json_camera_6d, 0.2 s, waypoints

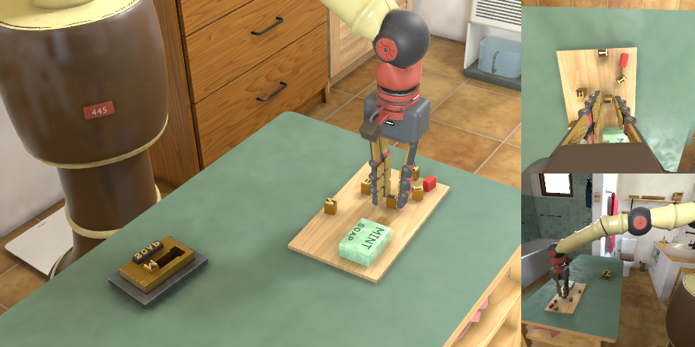R 218 30 1228, 6 81 59, 82 30 -49, 24. Camera 1592, -7 -81 -58
{"arm": {"position": [0.218, 0.030, 1.228], "rotation": [0.568, -0.509, 0.647, 0.821, 0.295, -0.489], "gripper": 0.024}}

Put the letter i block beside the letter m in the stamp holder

{"arm": {"position": [0.218, 0.022, 1.222], "rotation": [0.561, -0.511, 0.651, 0.826, 0.292, -0.483], "gripper": 0.024}}
